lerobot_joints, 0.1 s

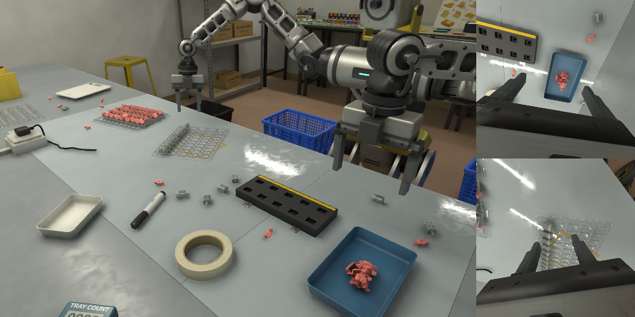R joints -12 135 -34 91 -23 51 97, 352 -545 85, 14 9 -99, -76 65 -5, 60. L joints 113 29 -102 69 109 -97 39, 533 185 182, 0 0 -100, 0 100 0, 110. Torso joints 241. Base. Camera 1046 352 486, -64 -60 -48, -68 73 -2
{"right_j1.pos": -12.2, "right_j2.pos": 135.3, "right_j3.pos": -33.6, "right_j4.pos": 91.0, "right_j5.pos": -23.0, "right_j6.pos": 51.0, "right_j7.pos": 96.6, "right_grip.pos": 54, "left_j1.pos": 113.2, "left_j2.pos": 29.0, "left_j3.pos": -101.6, "left_j4.pos": 68.8, "left_j5.pos": 108.9, "left_j6.pos": -97.3, "left_j7.pos": 38.9, "left_grip.pos": 100, "t1.pos": 241.2, "forward.pos": 0.0, "left.pos": 0.0, "turn_left.pos": 0.0}

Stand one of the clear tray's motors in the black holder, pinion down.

{"right_j1.pos": -15.2, "right_j2.pos": 135.7, "right_j3.pos": -35.4, "right_j4.pos": 88.6, "right_j5.pos": -17.9, "right_j6.pos": 50.1, "right_j7.pos": 107.1, "right_grip.pos": 54, "left_j1.pos": 113.2, "left_j2.pos": 29.0, "left_j3.pos": -101.6, "left_j4.pos": 68.8, "left_j5.pos": 108.9, "left_j6.pos": -97.3, "left_j7.pos": 38.9, "left_grip.pos": 100, "t1.pos": 241.2, "forward.pos": -0.1, "left.pos": 0.0, "turn_left.pos": 0.0}
